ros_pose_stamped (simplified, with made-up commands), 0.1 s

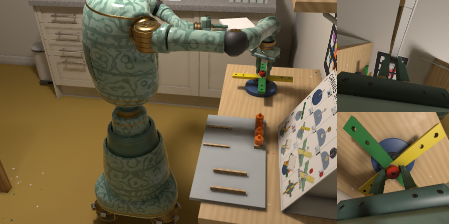R 572 -249 90, 0 0 -100, -51 86 0, 37. L 539 73 175, 94 -35 -3, 3 0 100, 15. Base. Camera -225 -1453 870, 23 79 -57, 95 -31 -5
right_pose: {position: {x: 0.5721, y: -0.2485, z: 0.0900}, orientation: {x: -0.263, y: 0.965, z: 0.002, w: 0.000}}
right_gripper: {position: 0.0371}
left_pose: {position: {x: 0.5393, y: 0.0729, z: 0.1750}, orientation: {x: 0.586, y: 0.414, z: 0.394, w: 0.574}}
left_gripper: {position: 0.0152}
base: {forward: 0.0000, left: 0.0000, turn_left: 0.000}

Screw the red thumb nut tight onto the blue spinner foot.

right_pose: {position: {x: 0.5717, y: -0.2486, z: 0.0904}, orientation: {x: -0.489, y: 0.872, z: 0.002, w: 0.000}}
left_pose: {position: {x: 0.5391, y: 0.0726, z: 0.1754}, orientation: {x: 0.586, y: 0.413, z: 0.395, w: 0.575}}
left_gripper: {position: 0.0074}
base: {forward: 0.0000, left: 0.0001, turn_left: 0.000}
